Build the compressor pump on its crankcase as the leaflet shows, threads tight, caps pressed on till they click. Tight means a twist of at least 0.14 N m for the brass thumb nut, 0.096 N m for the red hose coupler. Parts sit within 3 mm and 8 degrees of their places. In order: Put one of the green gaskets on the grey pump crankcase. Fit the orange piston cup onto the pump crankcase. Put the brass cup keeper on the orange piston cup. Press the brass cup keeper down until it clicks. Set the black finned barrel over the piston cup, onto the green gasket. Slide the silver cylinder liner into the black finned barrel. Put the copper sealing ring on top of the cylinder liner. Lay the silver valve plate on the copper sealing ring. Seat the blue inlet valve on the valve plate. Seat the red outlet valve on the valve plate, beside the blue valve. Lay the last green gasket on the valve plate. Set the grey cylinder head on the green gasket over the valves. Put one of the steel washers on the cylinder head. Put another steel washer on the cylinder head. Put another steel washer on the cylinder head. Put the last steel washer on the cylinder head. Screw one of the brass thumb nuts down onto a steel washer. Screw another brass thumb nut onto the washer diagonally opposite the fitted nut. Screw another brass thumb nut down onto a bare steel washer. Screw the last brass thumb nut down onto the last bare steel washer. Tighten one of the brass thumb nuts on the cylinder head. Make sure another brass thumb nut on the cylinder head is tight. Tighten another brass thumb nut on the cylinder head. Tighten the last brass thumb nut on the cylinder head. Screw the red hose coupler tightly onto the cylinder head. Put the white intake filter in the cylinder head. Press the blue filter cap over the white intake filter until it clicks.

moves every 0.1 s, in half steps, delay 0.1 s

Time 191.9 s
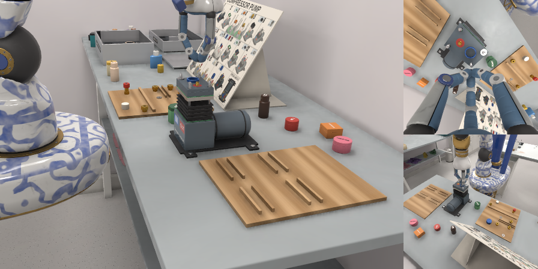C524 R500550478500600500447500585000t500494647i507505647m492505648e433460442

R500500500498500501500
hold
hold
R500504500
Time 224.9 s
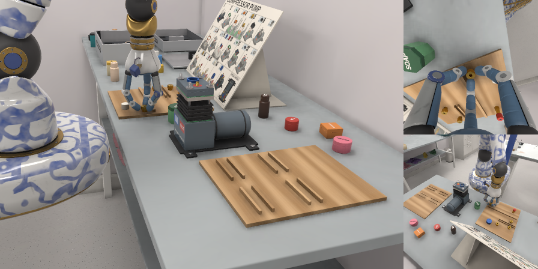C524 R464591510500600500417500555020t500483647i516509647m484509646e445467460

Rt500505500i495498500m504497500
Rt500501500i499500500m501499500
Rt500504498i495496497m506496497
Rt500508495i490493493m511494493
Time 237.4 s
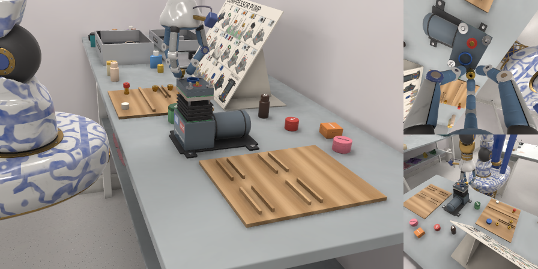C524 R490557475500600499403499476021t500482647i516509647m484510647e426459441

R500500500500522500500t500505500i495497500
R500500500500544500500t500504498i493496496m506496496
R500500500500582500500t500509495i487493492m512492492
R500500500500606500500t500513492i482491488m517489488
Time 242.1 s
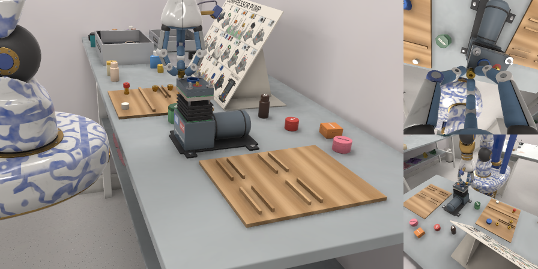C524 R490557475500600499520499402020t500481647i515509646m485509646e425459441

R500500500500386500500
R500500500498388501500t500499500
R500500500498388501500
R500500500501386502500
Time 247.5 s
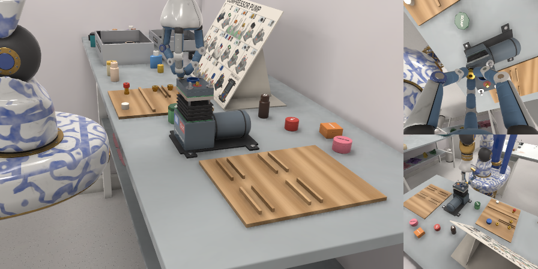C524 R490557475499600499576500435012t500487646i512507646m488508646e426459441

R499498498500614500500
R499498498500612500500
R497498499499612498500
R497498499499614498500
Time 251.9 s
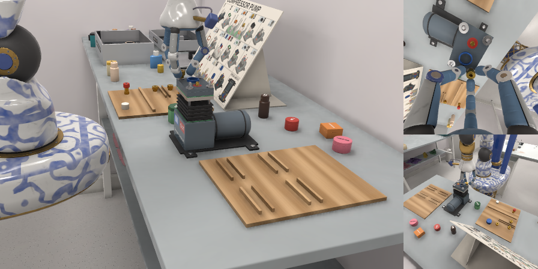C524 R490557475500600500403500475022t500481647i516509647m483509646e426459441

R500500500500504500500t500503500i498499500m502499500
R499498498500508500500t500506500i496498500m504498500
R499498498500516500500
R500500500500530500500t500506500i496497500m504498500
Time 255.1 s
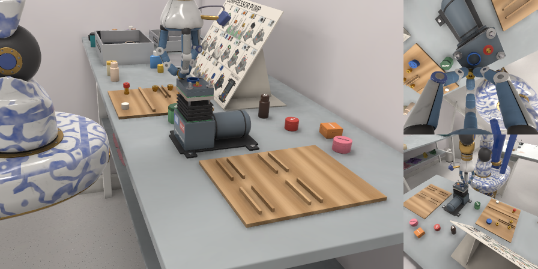C524 R490557475500600500432500427012t500487646i511507646m487507646e425459441

hold
Rm515489490
Rt500509496i488494493m512492493
R498498501498494501500t500503499i496498498m504497498
R498500501498488501500t500499500i501500500m499500500
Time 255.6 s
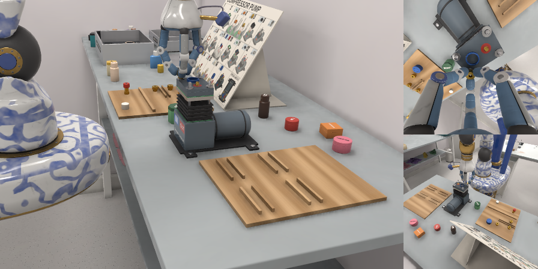C524 R490557475500600499425500434012t500487646i511507646m487507646e425459441

R498500501501482502500t500499500i501501500m499501500
R497500499501472502500t500498500i501501500m498501500
R498500501500442500500t500498500i501501500m498501500
R498498501500410500500t500498499i502502500m498501500
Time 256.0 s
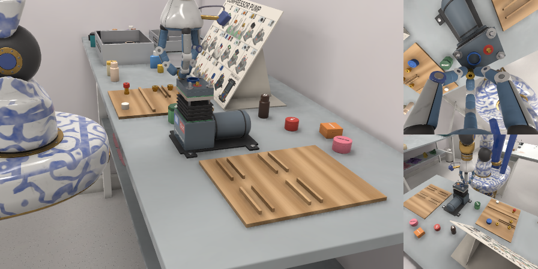C524 R490557475499600499433499426016t500484647i513508646m485507646e426459441

R500498500500398500500m499500500
R502500499500396500500
R500500500500396500500t500499500i502500500m500501500
R500500500500396500500
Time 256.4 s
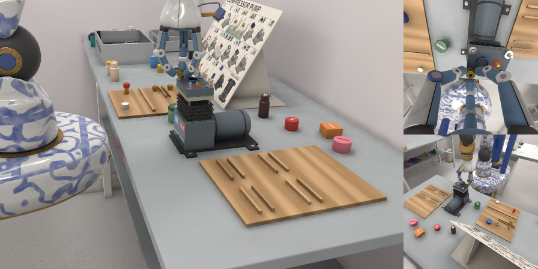C524 R490557475500600499503499400020t500482646i514510646m484508646e425459441

R499500498500396500500t500499500
R499500498498396501500i501500500
R500500500498396501500
R500500500501398502500
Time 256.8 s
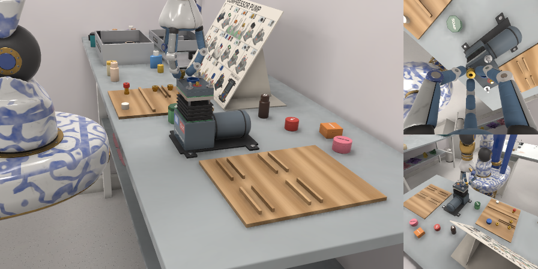C524 R490557475500600499567499426022t500481646i516510646m484509646e425459441

R500500500501398502500
R500498500500404500500
R500498500500440500500
R500500500500480500500
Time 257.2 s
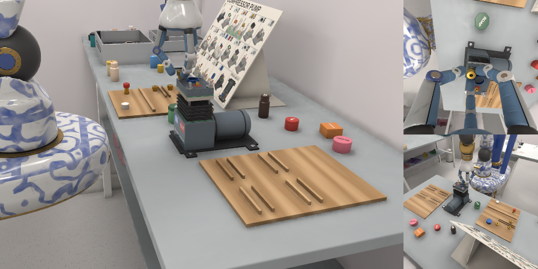C524 R490557475500600500600500503022t500481646i516510646m484509646e425459441

hold
hold
R500500500500504500500t500502500i498499500m502499500
R500500500500508500500t500504500i496497500m504498500
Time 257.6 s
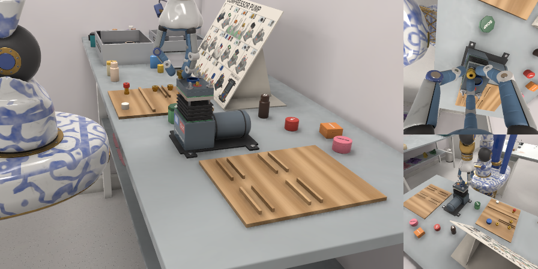C524 R490557475500600500599500512022t500481646i516510646m484509646e425459441

R500500500500516500500t500504500
R500498500500530500500t500504500i496497500m504498500
R502498499500562500500t500504500i500500499m504498500
R502500499500592500500t500502499i496498498m503498498
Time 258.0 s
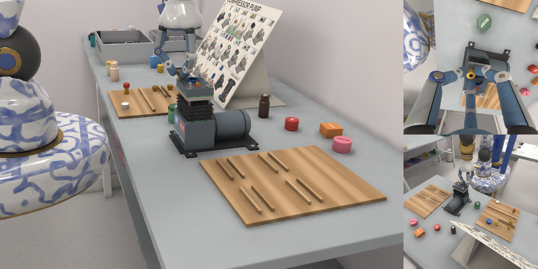C524 R490557475500600499600500499016t500484647i514508647m487508647e425459441

R500500500500604500500t500507496i489495494m509494494
R500500500500606500500t500511494i483492491m513491491
R500500500500608500500t500512494i482492490m514490491
R500498500499608498500t500512494
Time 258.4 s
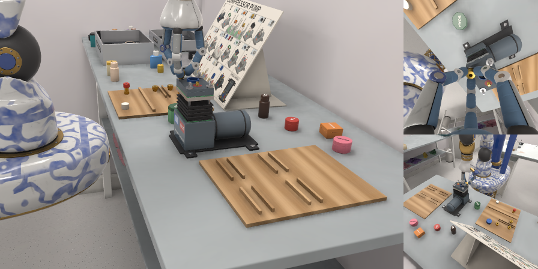C524 R490557475499600499572500431013t500486646i513507646m489508646e426459441

R500498500499608498500i484492491
R500498500502608499500
R500498500502608499500
R500498500500600500500
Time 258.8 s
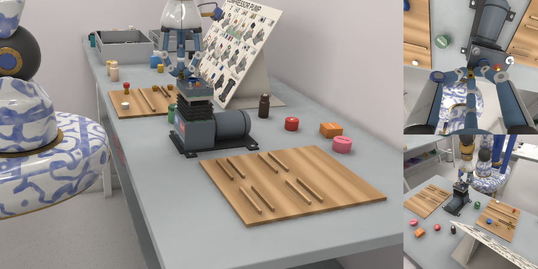C524 R490557475499600499507499400012t500486646i512507646m489507646e426459441

R500498500500560500500
R500498500500520500500
Rt500510495i487493493m510491493
Rt500508496i490494495m508492495
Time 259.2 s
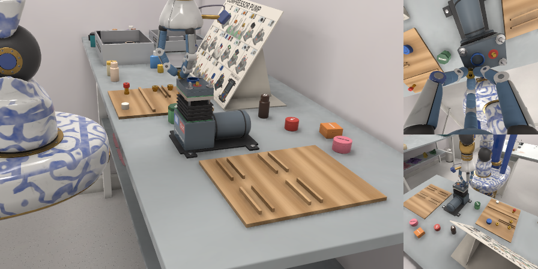C524 R490557475499600500451499413012t500486646i512507646m489507646e425459441

hold
hold
hold
hold
R502498499
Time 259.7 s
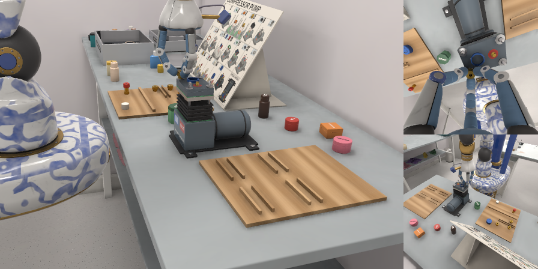C524 R490557475499600499451499413012t500485646i513507646m488507646e426459441

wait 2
R500498500t500504498i495497497m505496497
Rt500501500i500500501m501500500
Rt500499500i501500500m499501500
Rt500498500i501501500m499501500
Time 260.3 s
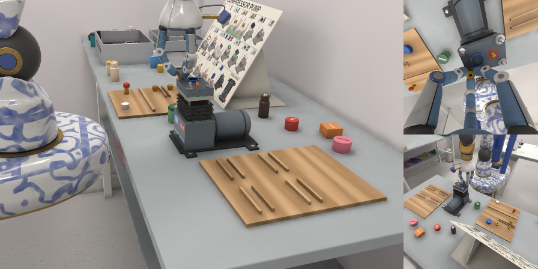C524 R490557475499600499452499413013t500485646i513507646m488507646e426459441

Rt500498499i502501499m498501499
Rt500497499i502501499m498501499
Rt500496500i505503500m495502500
Rt500496501
Rm496502501
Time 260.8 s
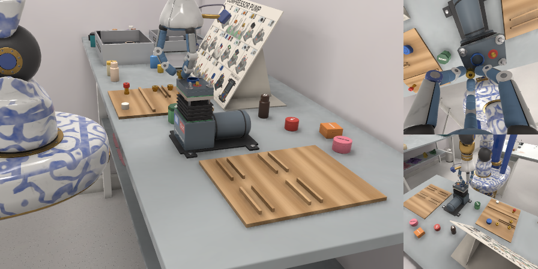C524 R490557475499600499451499413022t500480646i517509646m484510646e425459441

hold
Rt500499500
hold
R500488500
R499468503
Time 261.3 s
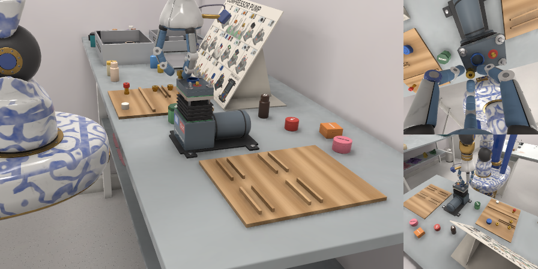C524 R490557475499600499451499413028t500478647i519511647m481511647e425459441

R499462512500482500500
R498474525500448500500
R499488536500420500500
R498498543500408500500
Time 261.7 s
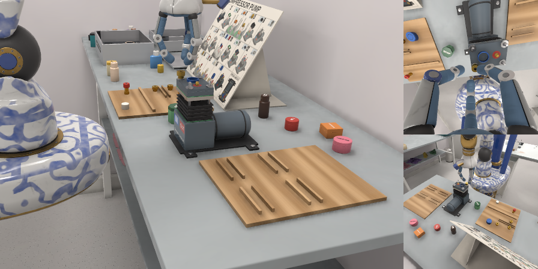C524 R490550479500600499477499403028t500478647i519511647m481511647e424458441

R499506547500404500500
R497512547500400500500
R497518547500400500500
R497522547500402500500
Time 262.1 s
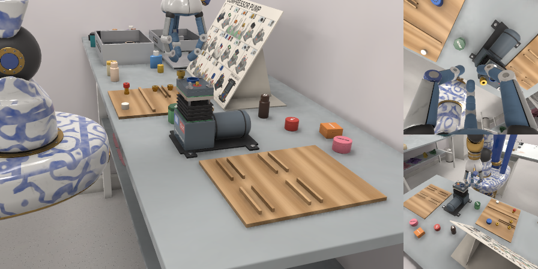C524 R489552489500600499549499413028t500478647i519511647m481511647e428459444

R499524547500402500500e533508514
R497524547500402500500
R497522546501402502500
R497522547503402501500
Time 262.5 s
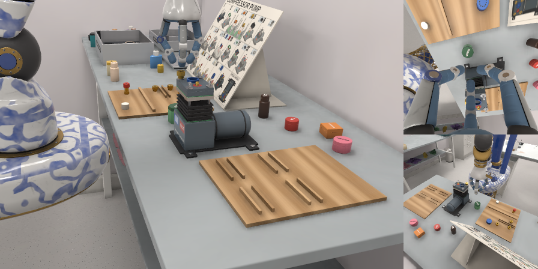C524 R489557498500600499592499462028t500478647i519511647m481511647e435461448

R499524547502402499500
R497524547500402500500
R497524547500400500500
R497524547500400500500
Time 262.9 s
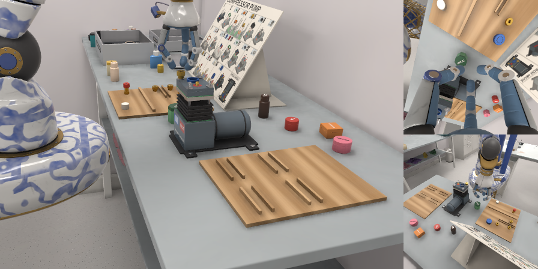C524 R488563510500600499589501545028t500478647i519511647m481511647e442464452

R497524547500402500500
R497524547500402500500
R497524546502402499500e543526513
R497524546503402501500
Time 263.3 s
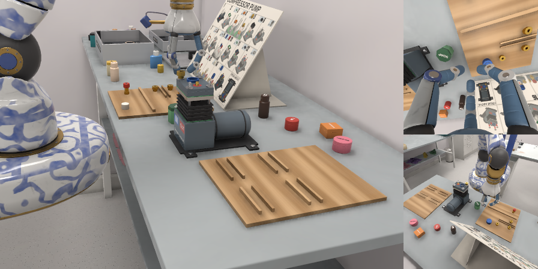C524 R487568521500600499533501594028t500478647i519511647m481511647e451469457

R499524547500402500500
R497524547500402500500
R496524548500402500500
R497524546500402500500
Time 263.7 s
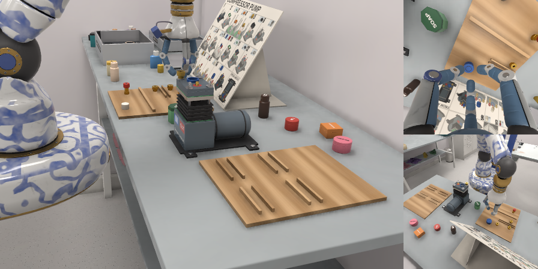C524 R487574531500600499459501591028t500478647i519511647m481511647e461476461

R497522546502406499500
R498522543502410499500
R498518534502424499500
R498512525500446500500
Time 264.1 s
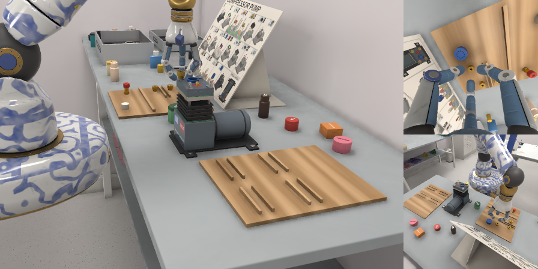C524 R486579541500600500410500543028t500478647i519511647m481511647e469485467

R500506515500468500500
R499504507502486499500
hold
hold
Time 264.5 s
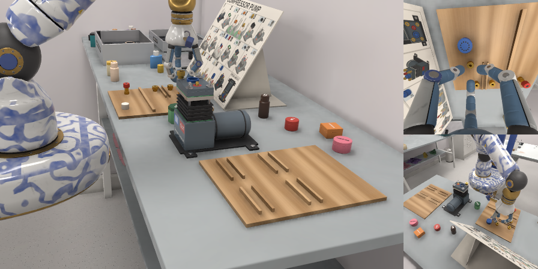C524 R486580544500600500403500522028t500478647i519511647m481511647e471488469

hold
R500512500
R501528502
R501538502
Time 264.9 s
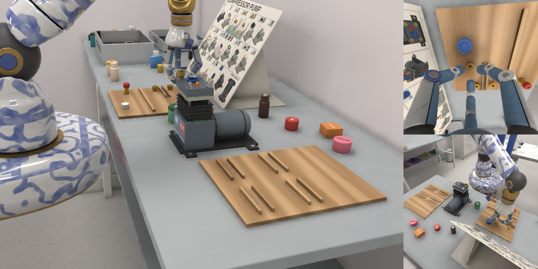C524 R486582544500600500403500523028t500478647i519511647m481511647e471489469

R501538502
R500534500
R500526500
R500514500
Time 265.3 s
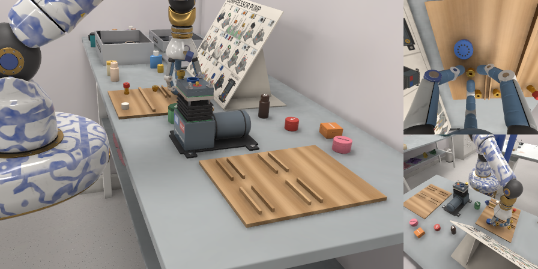C524 R486590544500600500403500523028t500478647i519511647m481511647e473492471

hold
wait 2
Rt500505500i495498500m504497500
hold
Rt500505500i495498500m505497500
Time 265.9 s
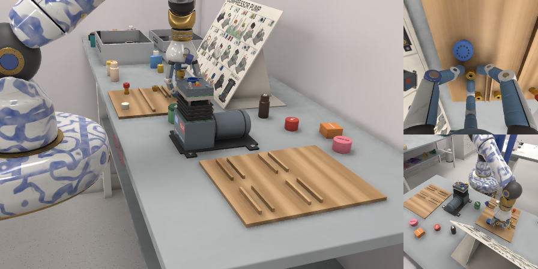C524 R486592544500600500403500523028t500478647i519511647m481511647e474493472

Rt500505500i495497500m505498500
Rt500505500i495497500m505498500
Rt500505500i495497500m505497500
Rt500502499i497498498m504498498
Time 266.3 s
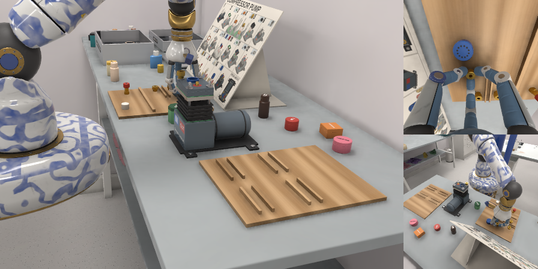C524 R486592544500600500403500523015t500485647i513508647m486508647e474493472

Rt500506496i492495494m509495494
Rt500510494i487492491m514492491
Rt500511494i486492491
Ri487493493
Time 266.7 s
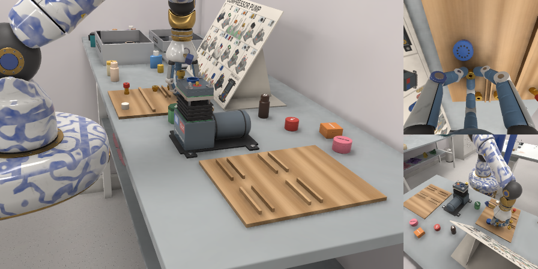C524 R486592544500600500403500523012t500486646i512507646m488507646e474493472

Ri487494493
Rm513492492
hold
hold
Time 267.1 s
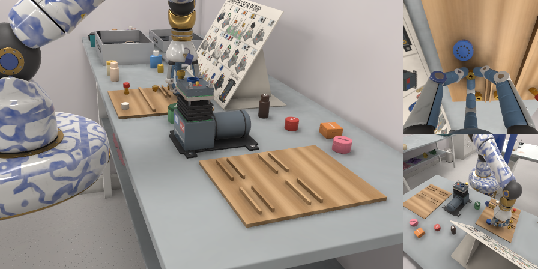C524 R486592544500600500403500523012t500486646i512506646m488507646e474493472

R500478500
R500454496
R504438476
R511434451498498501500e490460450
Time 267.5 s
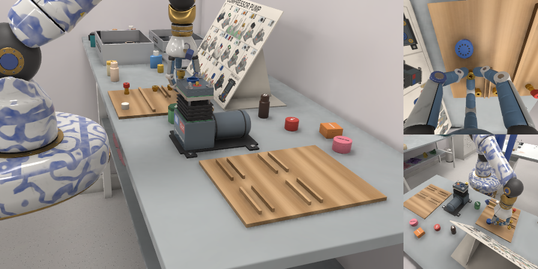C524 R486587544500600500403500523012t500486646i512507646m487507646e472490470

R516438429e489456432
R519446417500498500500
R520448409500496500500
R522448409498496501500
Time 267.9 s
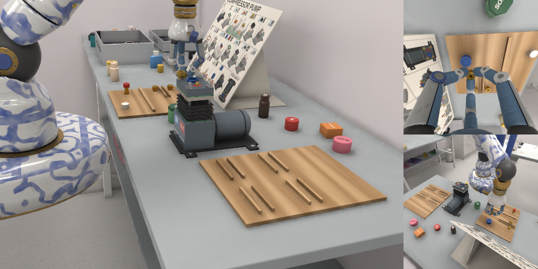C524 R489573530500600501402500522012t500486646i512507646m487507646e469480456

R522450409
R522450409498498501500
R520450409498496501500i487495494m514491492
R520450409496496502500
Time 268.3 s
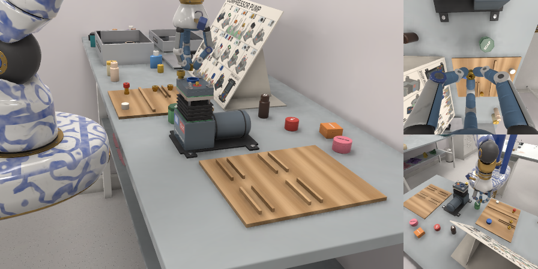C524 R495562510501600500402501519012t500486646i512507646m487507646e460471441

R521454407496496502500e454478453
R523458406
R523468402499496503500
R523480402
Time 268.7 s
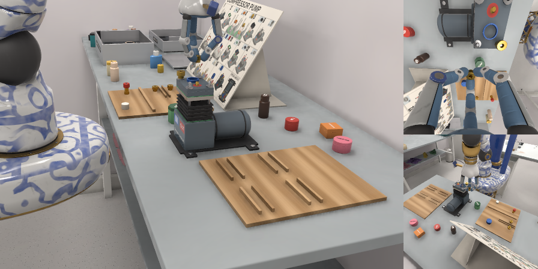C524 R500552489500600499401500517012t500486646i511507646m487507646e449465430

R522490404498498501500
R522496413497496499500
R515500432
R512500453
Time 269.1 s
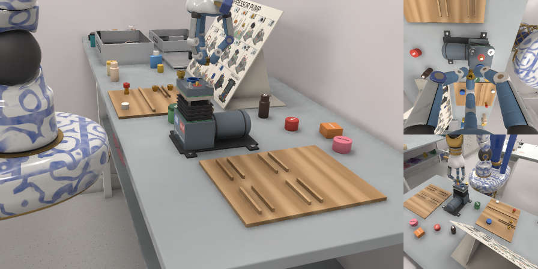C524 R505549469500600499401500514012t500486646i511507646m487507646e440463425

R507500477
hold
R500500500m515493491
hold
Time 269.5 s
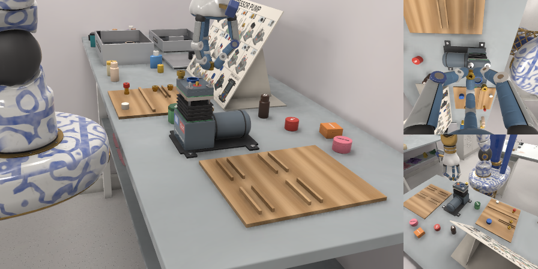C524 R506549462500600499401500513012t500486646i511507646m487507646e439462424

hold
R500504500
R500508500
R500510500
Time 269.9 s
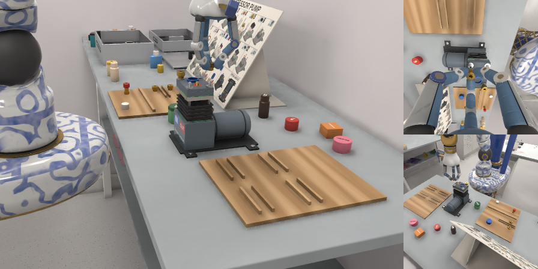C524 R506549462500600499401500513012t500487646i512507646m487507646e439462424

R500510500
R498510501
R498510501
R500510500
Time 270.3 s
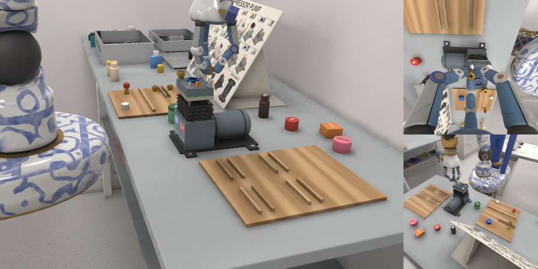C524 R506552462500600499401500513012t500487646i512507646m487507646e440463423

R500510500
R500508500
R500508500
R500508500
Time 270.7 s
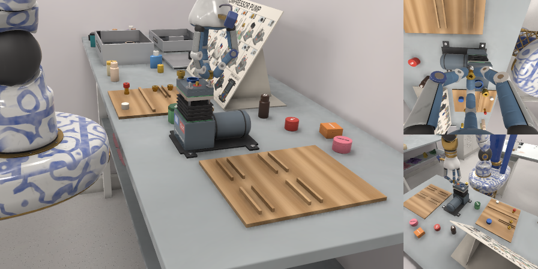C524 R506554462500600499401500514012t500487646i512507646m487507646e441463423

R500508500
R500508500
R500510500
hold
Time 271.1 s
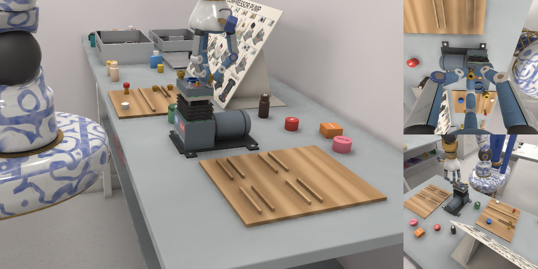C524 R506556462500600499401500513012t500487646i512507646m487507646e442464422

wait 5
R500502500
hold
hold
R500502500500518500500
